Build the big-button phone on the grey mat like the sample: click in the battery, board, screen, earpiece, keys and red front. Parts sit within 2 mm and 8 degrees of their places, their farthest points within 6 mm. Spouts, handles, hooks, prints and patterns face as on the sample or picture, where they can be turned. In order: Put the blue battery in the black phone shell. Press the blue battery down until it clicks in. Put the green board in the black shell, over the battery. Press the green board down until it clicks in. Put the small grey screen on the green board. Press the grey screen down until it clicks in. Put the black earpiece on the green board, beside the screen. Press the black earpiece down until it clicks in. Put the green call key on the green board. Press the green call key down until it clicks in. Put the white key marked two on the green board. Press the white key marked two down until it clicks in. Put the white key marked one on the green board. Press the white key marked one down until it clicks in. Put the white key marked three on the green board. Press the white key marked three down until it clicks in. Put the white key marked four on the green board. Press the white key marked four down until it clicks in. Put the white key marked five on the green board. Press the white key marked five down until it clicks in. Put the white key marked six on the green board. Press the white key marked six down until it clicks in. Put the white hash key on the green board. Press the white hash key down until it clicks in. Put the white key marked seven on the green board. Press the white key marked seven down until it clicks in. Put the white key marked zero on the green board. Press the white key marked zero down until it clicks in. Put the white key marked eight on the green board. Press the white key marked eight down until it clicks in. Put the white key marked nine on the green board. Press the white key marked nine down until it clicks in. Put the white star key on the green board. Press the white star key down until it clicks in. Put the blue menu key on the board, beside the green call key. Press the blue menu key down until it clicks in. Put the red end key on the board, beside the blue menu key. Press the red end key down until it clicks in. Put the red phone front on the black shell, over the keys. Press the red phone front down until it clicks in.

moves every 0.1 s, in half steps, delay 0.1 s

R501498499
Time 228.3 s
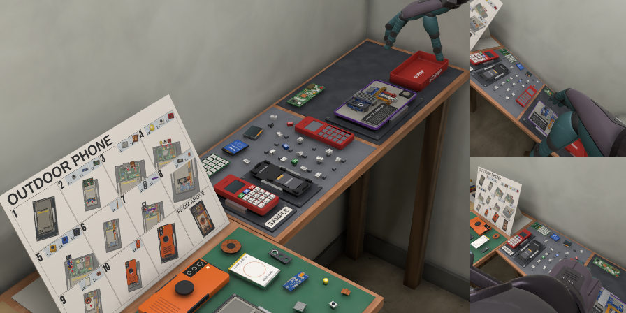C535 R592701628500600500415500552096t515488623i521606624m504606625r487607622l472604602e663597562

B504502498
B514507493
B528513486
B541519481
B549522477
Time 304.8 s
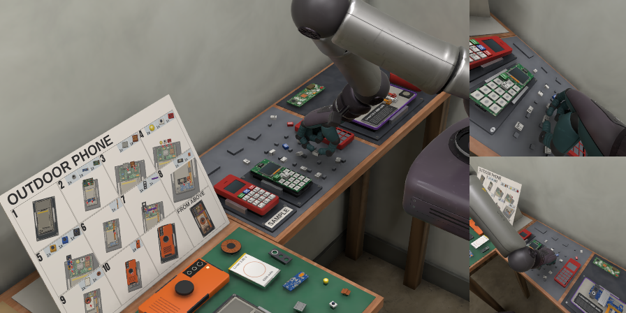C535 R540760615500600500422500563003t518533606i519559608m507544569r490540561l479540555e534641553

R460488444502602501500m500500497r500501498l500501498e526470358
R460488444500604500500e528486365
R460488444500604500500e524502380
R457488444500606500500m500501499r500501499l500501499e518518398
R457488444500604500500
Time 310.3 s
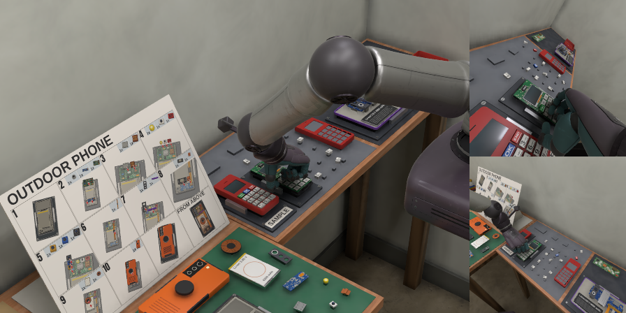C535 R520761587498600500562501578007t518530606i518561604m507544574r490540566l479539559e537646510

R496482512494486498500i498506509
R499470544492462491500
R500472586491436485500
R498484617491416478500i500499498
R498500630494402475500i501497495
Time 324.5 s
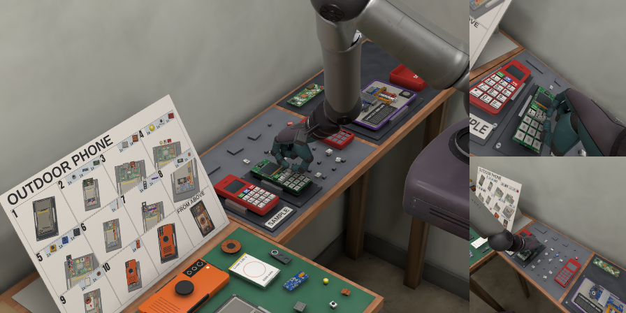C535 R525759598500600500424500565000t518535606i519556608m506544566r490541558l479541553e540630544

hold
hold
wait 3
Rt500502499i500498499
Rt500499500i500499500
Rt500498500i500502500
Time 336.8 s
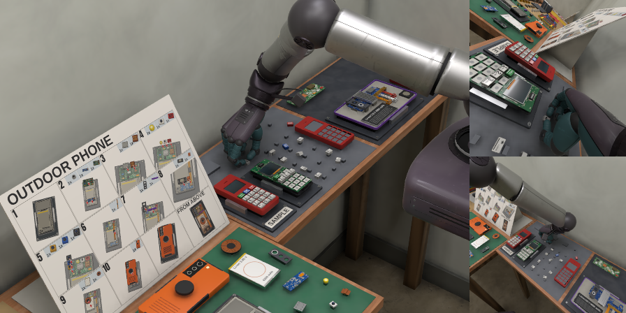C535 R500768617500600500429500429000t518536606i519558608m506543574r491541566l479539559e534658576

Rt500500499i500497498m500500499r500500499l500500499
Rt500502498i500496497m501500497r499500497l500500497
R503490500i500496498l501500497
R503474500m500500497r500500497
R509456492500512500500m500500497r500500497l501501498
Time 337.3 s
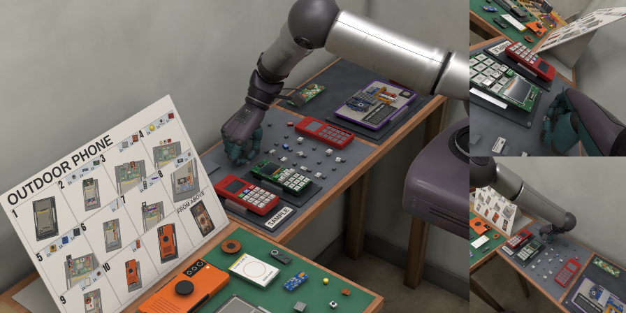C535 R500767617500600500429500429000t518535606i519556607m507543572r490540563l479539557e534657576

R520446477500534500500t500504498m500500497l500500498
R532450462500560500500m500500497r500500497l500500498
R543466447500580500500m500500497r500500497l500500498
R552482439500594500500e517420422
R556490434500600500500m500500497r500501498l500501499e517428415
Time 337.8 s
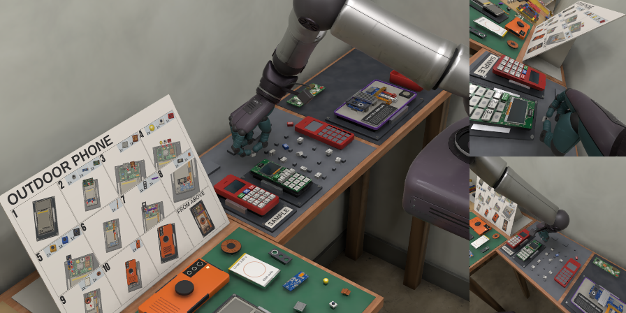C535 R504758612500600500411500454000t517535606i519556607m507544567r490540560l479539554e536643568

R558494434500602500500e518438411
R560494432500602500500e517446402
R557494435500598497500m500501499r500501499l500501499e516460394
R554494440500590497500e514474387
R546498450500576500500
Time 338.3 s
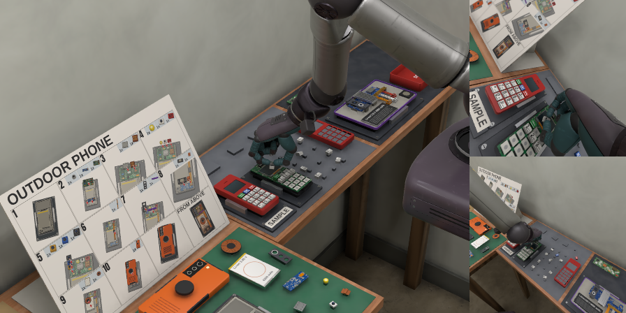C535 R517756596500600500406500534000t517535606i519556607m507544564r490542558l478541552e540629542

R536506462500560500500
R524514475500540500500
R511522489
R505520496
hold
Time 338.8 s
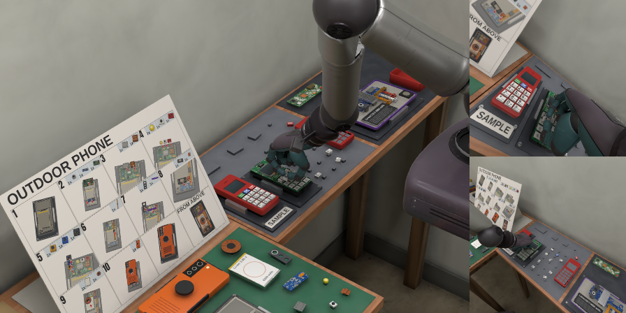C535 R523759589500600500424500565001t517535606i519556607m507544564r490542557l478541552e539632531

R501504498
hold
R503500500
hold
hold
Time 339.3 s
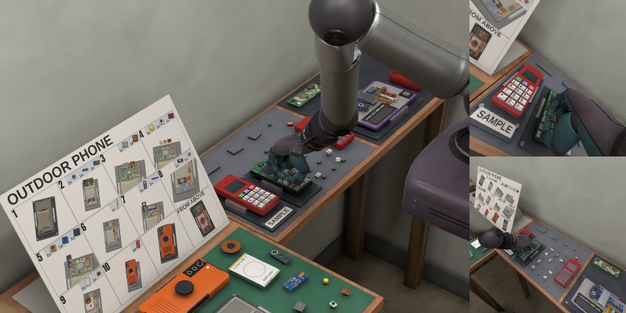C535 R523760589500600500424500565001t517535606i519556607m507544564r490542557l478541552e539632530

hold
R502498501500506500500
R502500501500508500500
R501500498500508500500
hold
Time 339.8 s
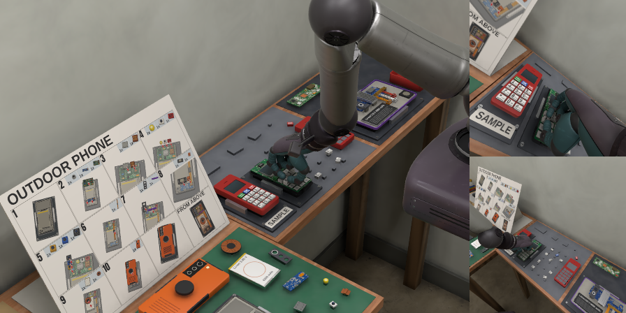C535 R523760589501600500426501567001t517535606i519556607m507544564r490542557l478541552e539632530

hold
R502498501
hold
Ri501497499
Rt500501500i500499500
Rt500499500i500501500
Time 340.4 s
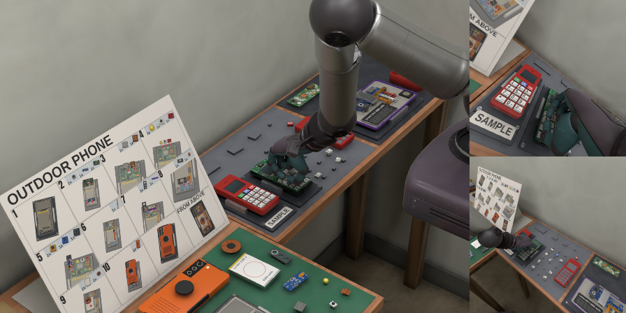C535 R523760589501600500427501568000t517535606i519556607m507544564r490542557l478541552e539632529

Rt500497500i499503499
Ri500503500
Rt500499500i499503500m500499504r500499502l500499502
Rm500500506r500499504l500499504
Ri500502500m500500506l500499503
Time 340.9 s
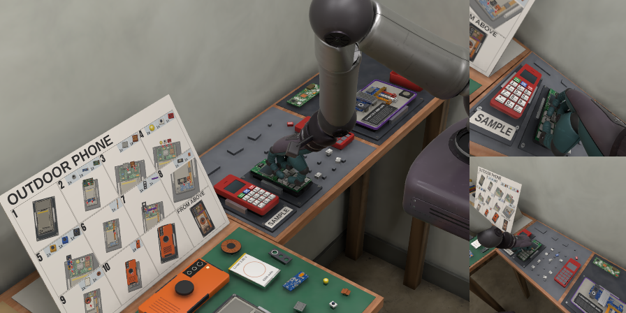C535 R523760589501600500427501568004t517532606i518559607m507544565r490542558l478541552e539632529

Rm500500506
Rm500499504r500500502l500500502
Rm500500503
Rr500500502
Rr500500502l501500502
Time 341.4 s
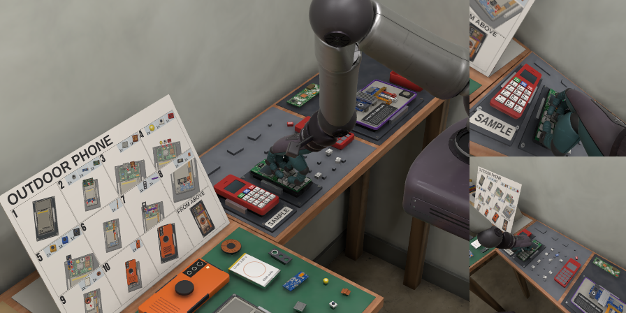C535 R523760589501600500427501568005t517533606i518561607m507544574r490541563l478540557e539632529

R503496500
R506492499r500500502
R519492492l500499501
R533496487502500501500
R530504488r500499501
R518512493
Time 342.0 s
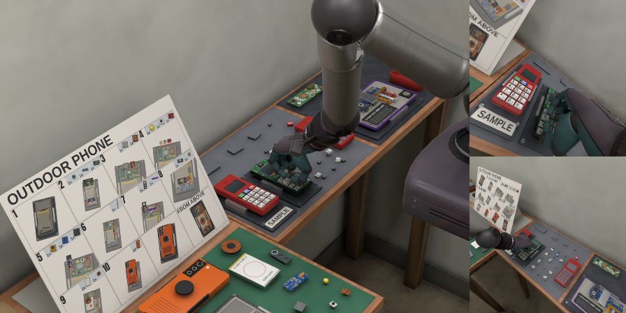C535 R525759588500600500427500568005t517533606i518561607m507544574r490541565l478539559e540632528

R507518498
R504520498
R505526496i499501502e484530495
R505528496i499501503e482532494
R506528495i499502505e485528496
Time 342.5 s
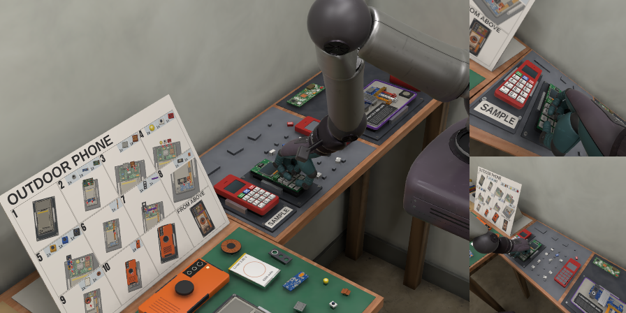C535 R527761588499600501427498569004t517533606i519560604m507544574r490540566l478539559e538635527

Ri498503507e487524497
Ri498504509
Ri498504510
Ri497505511
R508522493t500498500i497509511
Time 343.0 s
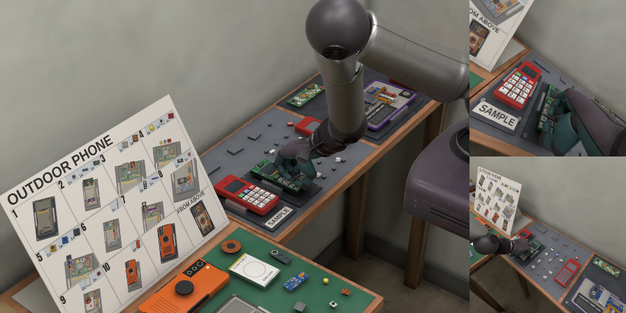C535 R526761588497600501427497569003t517533606i519558603m507544574r490540566l478539559e537636526

R508508493i497511511
R509490495498494493500
R512472504499474494500i497511509
R516460515500450497500e518460562
R521468529502426501500i499507502
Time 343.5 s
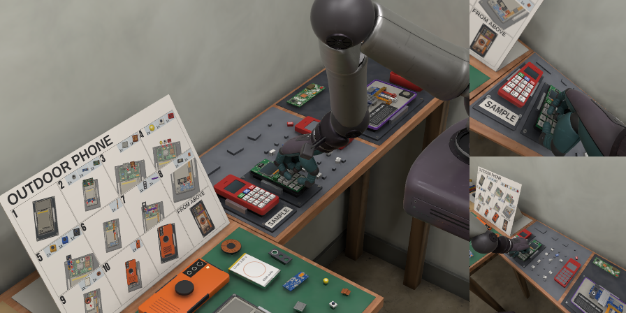C535 R528757588499600501419499558010t517531606i516569614m507544574r490540566l478539559e540631531

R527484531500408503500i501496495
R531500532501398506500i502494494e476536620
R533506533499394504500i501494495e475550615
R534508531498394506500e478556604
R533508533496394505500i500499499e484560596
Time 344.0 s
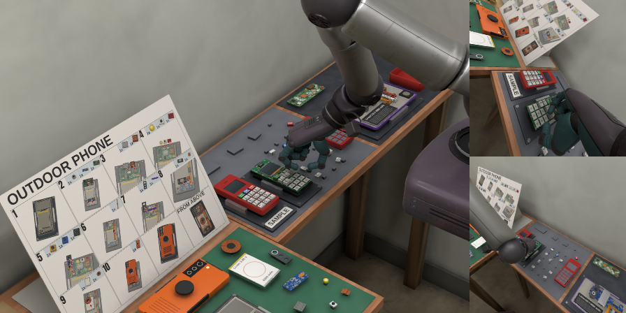C535 R532756594496600501400496496008t517531606i517564609m507544574r490540566l478539559e537634550

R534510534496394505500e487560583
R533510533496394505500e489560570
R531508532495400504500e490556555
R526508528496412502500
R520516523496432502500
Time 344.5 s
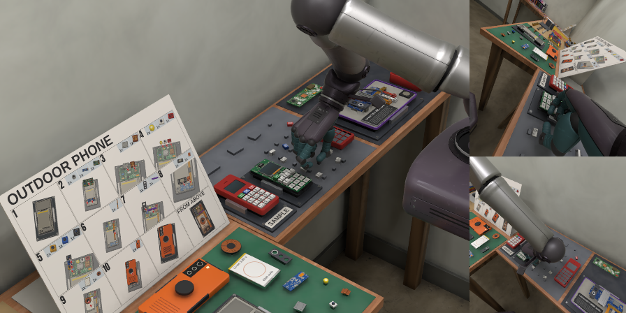C535 R539758601495600494437492423008t517531606i518564608m507544574r490540566l478539559e534649569

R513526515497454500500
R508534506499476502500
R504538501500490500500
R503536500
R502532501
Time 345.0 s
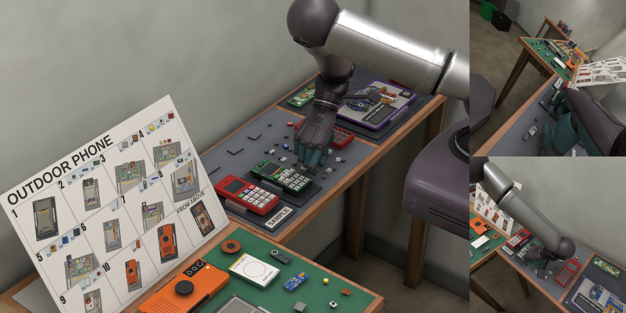C535 R541764603496600492455491411008t517531606i518564608m507544574r490540566l478539559e533655572

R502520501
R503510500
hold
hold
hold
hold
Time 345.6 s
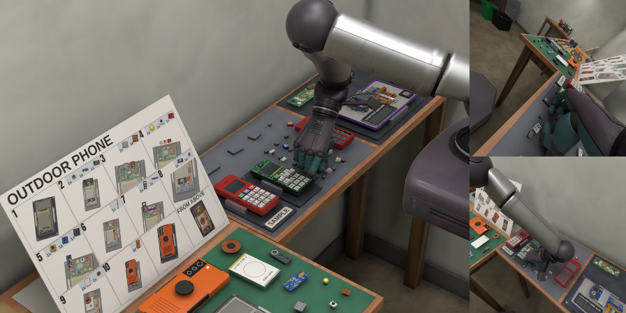C535 R541768603496600492455491411008t517531606i518564608m507544574r490540566l478539559e533658574

hold
R503488500500506500500i500498499
R504478501500516500500t501503499i501496498m500500498r500501498l501501498
R508476503503542500500t501500500i500499500m499500500r499500500l501500500
R511484506503566500500t500503499i500498499m500500499r500500499l500500499e510470503
R512492507502586497500t500499500i500500501m500500501r500500501l500500501e514470505
R515496507502596497500t500502499i500497499m500500499r500501499l500500499e513468500
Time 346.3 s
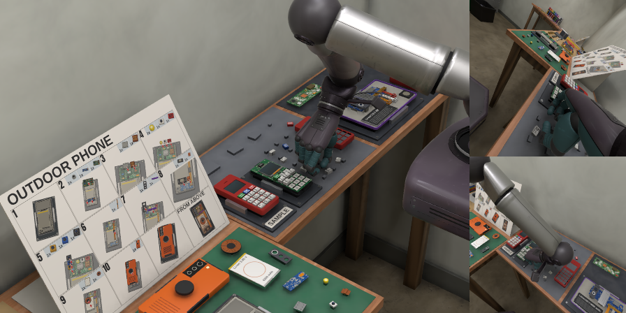C535 R542764604495600495432493427004t518533605i518561607m506544573r490540565l479539558e534653574

R515498507502600497500t500499501i500501501m500500502r500500501l500500501e512464494
R515498507502602497500t500501500i500499500m500500501r499500500e510464487
R515498507501602496500t500499501i500501501r500500501e507464480
R515498507501600496500e505464471
R515498507501600496500e502464461
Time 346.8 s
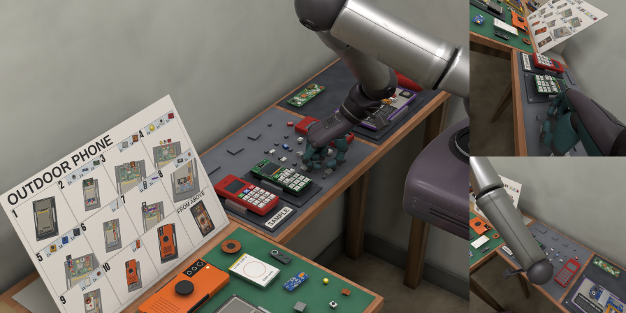C535 R544764606496600499400496494004t518533606i518561608m506544574r490540566l478539559e537645571

R515496507501600496500e499466449
R515496507500598497500
R514498505500592497500
R512504504500576497500
R508510503500556497500
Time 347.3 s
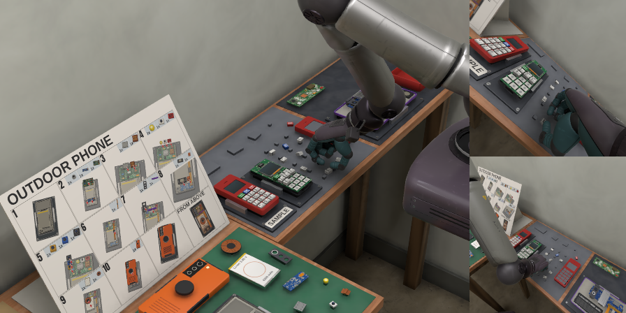C535 R547764607499600501422499563005t518533606i518561608m506544574r490540566l478539559e537638561

R505518504498534499500e487514475
R502522501e484524488
R502516501
hold
hold
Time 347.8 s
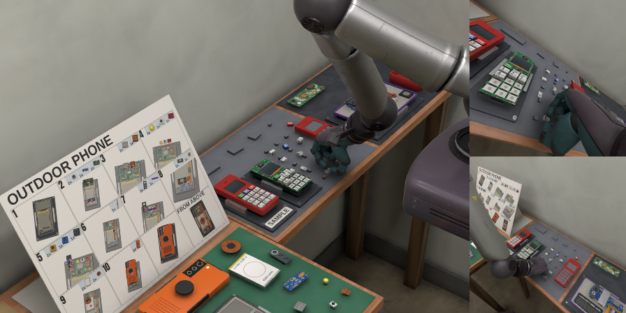C535 R548767608500600500437500577005t518533606i518561608m506544574r490540566l478539559e534641558

hold
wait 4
Rt500505500i501495500
hold
Ri500495500
Rt500499500
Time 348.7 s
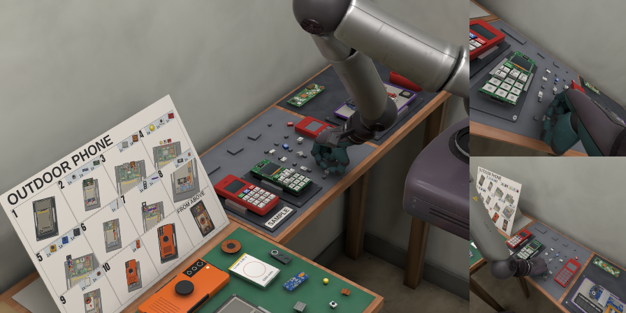C535 R548767608500600500436500577000t518536606i519558608m506544574r490540566l478539559e534641558

Rt500499499i500497498
Rt500501498i501496497m500500497r500500497l501500497
R503498500
R503482500t501505498i501496499m500500497r500500497
R497466498500498500500t500505498m500500497r500500497l501500498
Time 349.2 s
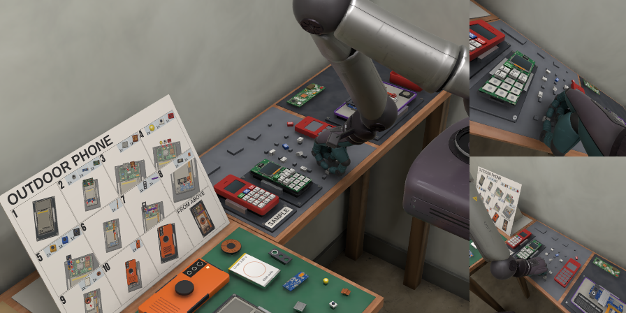C535 R548767608500600500436500577000t518535606i519556608m507544571r490540563l479539557e535641558

R473448482500494500500m500500497l500500498
R445444463500488500500m500500497r500500497l500500498
R420448446500482500500m500500497r500500497l500501498
R409460438500480500500
R415474443500482500500i500496497m500501497r500501498l500501498e521468433
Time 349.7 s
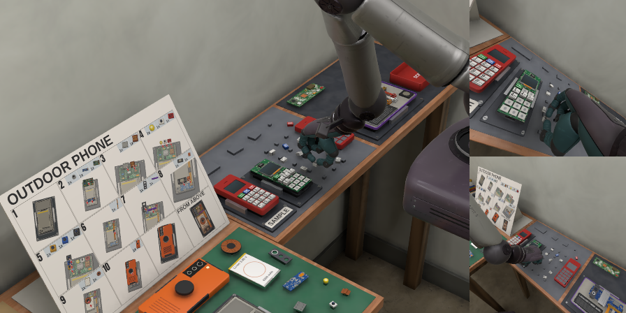C535 R538757601500600500431500572000t518535606i519556609m507544567r490540559l479540554e541629550

R433486453500484500500e511484446
R456502469e497504468
R476518482500494503500r499501499l500501500
R490526493
R500528497500498500500
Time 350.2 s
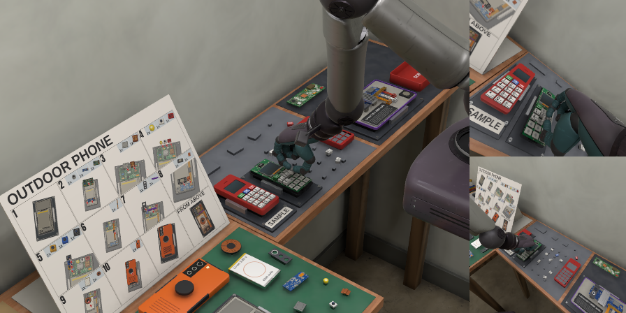C535 R526757593500600500424500565000t517535606i518556608m507545564r490542557l478541552e542627539

R501518498
R503508500
hold
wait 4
Rt500502499i500498499
Rt499500500i500499500
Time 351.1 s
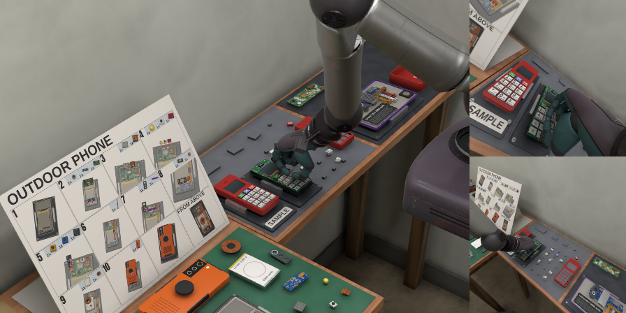C535 R525760593500600500424500565000t517535606i518556608m507545564r490542557l478541552e540630539

Rt500498500i500502500
Rt500496501i499504500
Rt500497500i499505500m500500501r500500501l500500501
Rt500499500m500499505r500500503l500500502
Rt500501500r500500503l500500503
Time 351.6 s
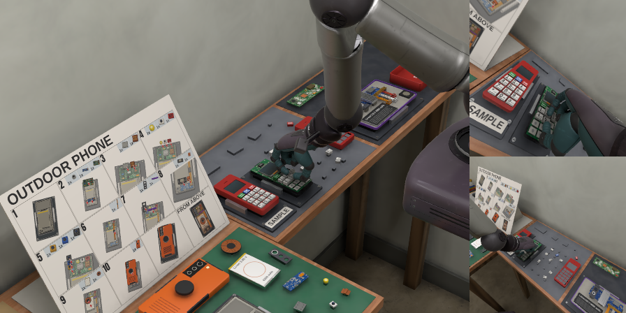C535 R525760593500600500424500565006t517532606i518561608m507544566r490542559l478541553e540630539

Rm500499505r500500503l500500502
Rm500500502
Rl500499501
Rr500499501
Rl501499501
R502496501500496500500t500498500i500502500r500499501
R502490501502486501500
R502488501500466503500m500500501r500500501l501499501
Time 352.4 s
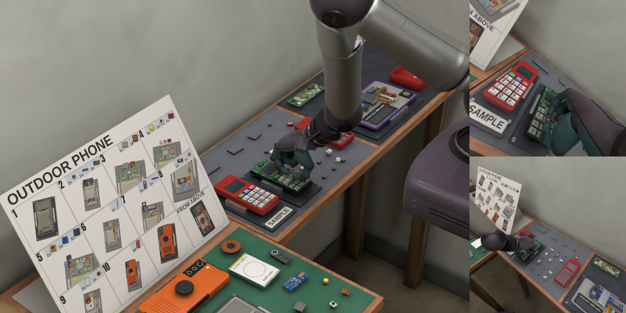C535 R525760593501600500423500564006t517532607i518562608m507544570r490541562l478540556e540629540

R503492500500440503500m500500502r500500502l500500501
R503496500501420506500m500500503l500499502e500506576
R501498498501406506500r500500502l500500502
R504498498501400506500m500500502r500500502e496524575
R504498498499396504500l501500501
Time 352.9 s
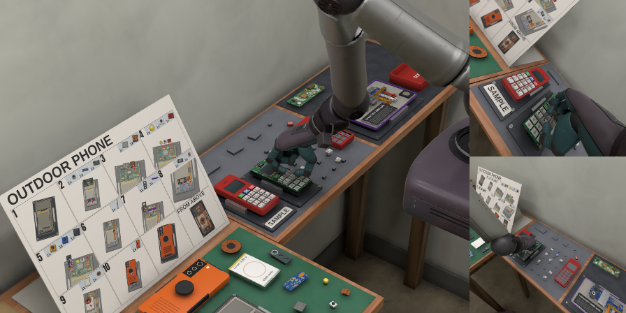C535 R525758593497600501402497518008t517531607i518563608m507544573r490540565l478539559e540630554

R504500498498396506500
R503500500496396505500e488538549
R503500500496402505500
R504498501496414502500
R503500500496434502500
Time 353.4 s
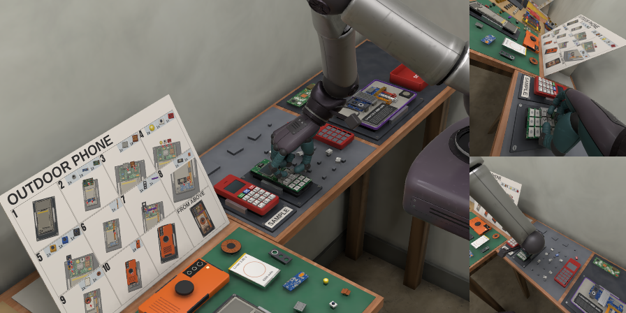C535 R525758592494600497417493444008t517531607i518563608m507543574r490540566l479539559e538637564

R504506501497456500500
R502508501499476502500
hold
hold
hold
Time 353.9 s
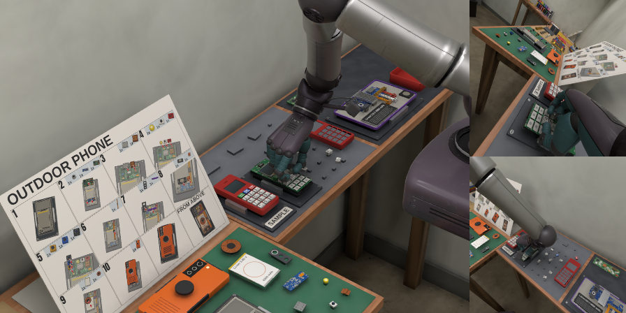C535 R525759592495600494435492425008t517531607i518563608m507543574r490540566l479539559e537640566

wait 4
R503502500
hold
R503502500
hold
hold
Rt500505500i500494500
hold
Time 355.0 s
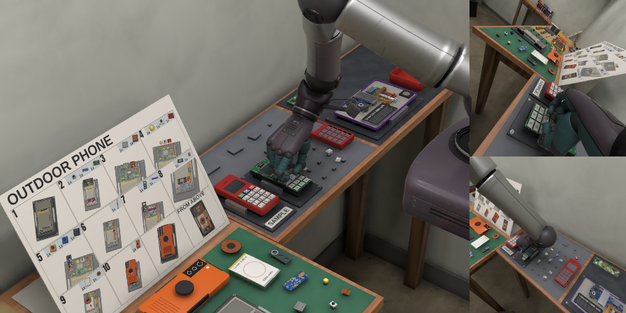C535 R525760592495600494435492425008t517531607i518563608m507543574r490540566l479539559e537641566

Ri501494500
Rt500498499
Rt501500498i501497498r500500499
Rt501503497i501496497m500500497r500500497l500500497
hold
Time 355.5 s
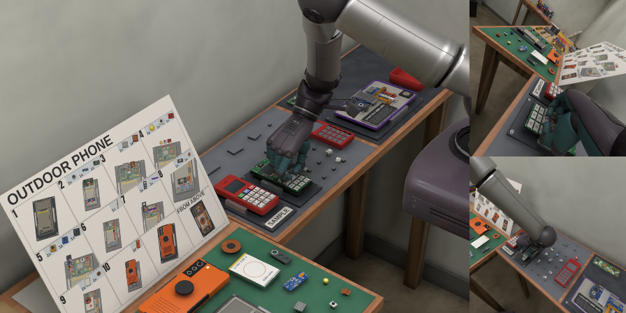C535 R525760592495600494435492425004t517532606i519558608m507543574r490540566l479539559e537641566

Rt500505498i500496498m500500497r500500497
Rt500504498m500500497r500500497l501501498
Rm500500497l501501498
Rm500500497r500500497l501501498
Rm500500497l500500498
